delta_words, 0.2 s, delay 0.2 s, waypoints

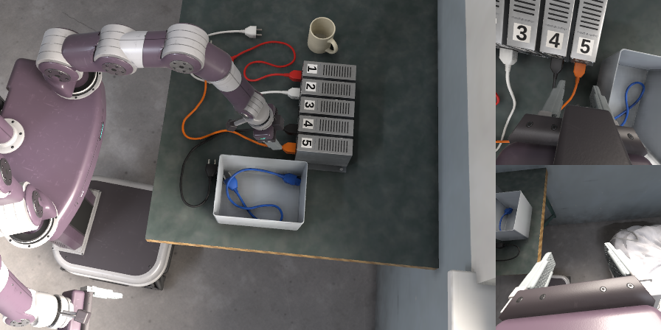R -301 1369 89, 68 73 -6, -2 -7 -100, 94. L 90 1545 603, 36 93 -4, -9 0 -100, 50. Base. Camera 1675, 0 95 32, 100 0 0

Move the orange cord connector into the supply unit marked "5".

R right 0 tipaway 0 L left 36 up 44 away 2 tipaway 0 B500500500
